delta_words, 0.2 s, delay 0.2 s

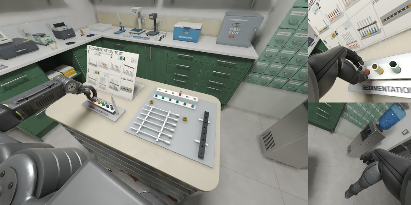R 475 280 69, 0 100 0, 85 0 53, 81, tips 13 -10 103, 18 89 104, 3 90 105, -11 90 102, -24 88 86. L -376 469 513, 5 100 1, 0 1 -100, 23, tips 12 -21 105, 20 -57 105, 6 -57 105, -8 -34 54, -18 -33 49. Base. Head 29 45. Camera 1396, 0 70 71, 100 0 0

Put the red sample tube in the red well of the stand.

R right 0 tipaway 0m500500500 L right 29 up 57 away 3 tipaway 4 cw 3 tipleft 1 open 1t500500500i500500500m500501500r500500501l501501501 B500500500 E500500
